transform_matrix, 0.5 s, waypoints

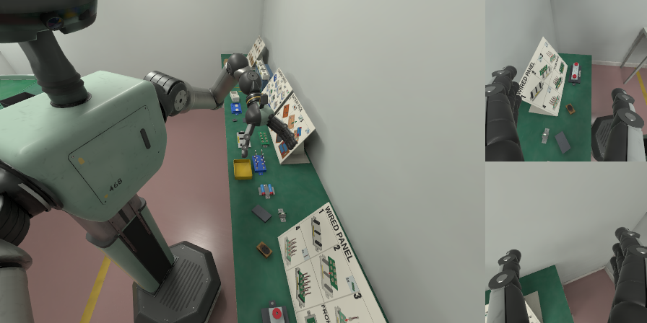R 878 -281 559, 88 13 -46, 14 -99 1, 126, tips 0 -75 145, 23 74 147, 0 74 147, -23 74 147. L 414 247 483, 54 -69 -49, -82 -55 -12, 126, tips 0 76 145, 23 -74 147, 0 -74 147, -23 -74 147. Base. Camera 503 -223 879, -24 67 -70, 93 37 3
right matrix: 0.454 0.145 0.879 0.878 0.072 -0.989 0.126 -0.281 0.888 0.006 -0.460 0.559; gripper: 0.126; thumb: 0.000 -0.075 0.145; index: 0.023 0.074 0.147; middle: 0.000 0.074 0.147; ring: -0.023 0.074 0.147
left matrix: 0.185 -0.823 0.536 0.414 -0.465 -0.554 -0.691 0.247 0.866 -0.121 -0.485 0.483; gripper: 0.126; thumb: 0.000 0.076 0.145; index: 0.023 -0.074 0.147; middle: 0.000 -0.074 0.147; ring: -0.023 -0.074 0.147
base: 0.000 0.000 0.000

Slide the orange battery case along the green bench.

right matrix: 0.454 0.144 0.879 0.877 0.071 -0.990 0.125 -0.283 0.888 0.006 -0.459 0.560
left matrix: 0.184 -0.823 0.538 0.414 -0.466 -0.554 -0.690 0.246 0.866 -0.124 -0.485 0.483
base: 0.080 0.039 -0.268
